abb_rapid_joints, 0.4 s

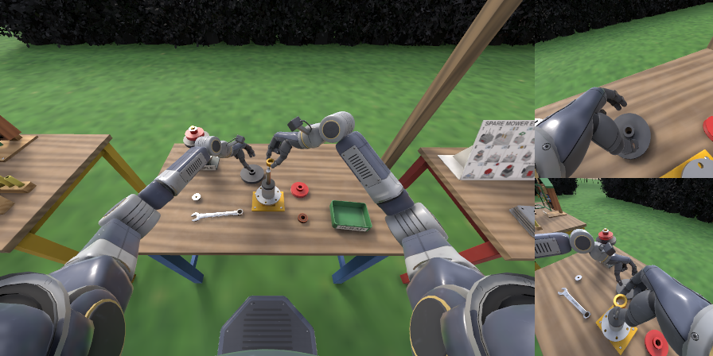R joints 29 59 -56 87 69 -71 26, 542 -11 1050, -21 48 -85, 91 42 1, 14, tips 16 25 124, 15 62 126, 7 45 63, -10 43 56, -22 41 51. L joints 23 60 -66 50 69 -44 19, 687 79 901, -4 -48 -88, -100 9 0, 69, tips 15 -5 124, 24 -88 125, 7 -88 125, -10 -40 66, -22 -39 59. Torso joints 616. Base. Head 0 50. Camera 111 0 1473, 64 0 -77, 0 -100 0
T_ROB_R: MoveAbsJ [29.5,59.1,-56.5,87.1,68.9,-71.3,26.2], vmax, fine, tool0;
T_ROB_R: g_MoveTo 13.6;
T_ROB_R: Set_thumb [15.6,24.7,124.3];
T_ROB_R: Set_index [15.2,61.8,125.6];
T_ROB_R: Set_middle [6.8,44.7,63.1];
T_ROB_R: Set_ring [-10.1,43.4,55.8];
T_ROB_R: Set_little [-21.8,41.5,51.2];
T_ROB_L: MoveAbsJ [23.2,60.1,-66.4,50.4,69.2,-43.5,18.9], vmax, fine, tool0;
T_ROB_L: g_MoveTo 68.8;
T_ROB_L: Set_thumb [15.1,-4.6,123.9];
T_ROB_L: Set_index [23.9,-88.1,125.2];
T_ROB_L: Set_middle [6.6,-88.5,125.2];
T_ROB_L: Set_ring [-9.8,-40.4,65.8];
T_ROB_L: Set_little [-21.6,-38.5,59.3];
Set_torso [616.2];
Set_base [0.0,0.0,0.0];
Set_head [0.1,50.1];

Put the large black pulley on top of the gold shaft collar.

T_ROB_R: MoveAbsJ [29.1,58.6,-56.9,88.0,67.9,-71.0,27.4], vmax, fine, tool0;
T_ROB_R: g_MoveTo 0.0;
T_ROB_R: Set_thumb [17.9,45.4,118.4];
T_ROB_R: Set_index [18.4,42.3,118.5];
T_ROB_R: Set_middle [6.8,44.8,63.0];
T_ROB_R: Set_ring [-10.4,42.9,55.9];
T_ROB_R: Set_little [-21.2,40.7,51.4];
T_ROB_L: MoveAbsJ [20.4,57.6,-64.6,44.0,71.6,-40.0,12.3], vmax, fine, tool0;
T_ROB_L: g_MoveTo 68.4;
T_ROB_L: Set_thumb [15.0,-4.4,123.9];
T_ROB_L: Set_index [23.9,-87.9,125.2];
T_ROB_L: Set_middle [6.7,-88.9,125.2];
T_ROB_L: Set_ring [-9.8,-40.3,65.7];
T_ROB_L: Set_little [-21.2,-38.3,59.1];
Set_base [0.0,-0.1,0.0];
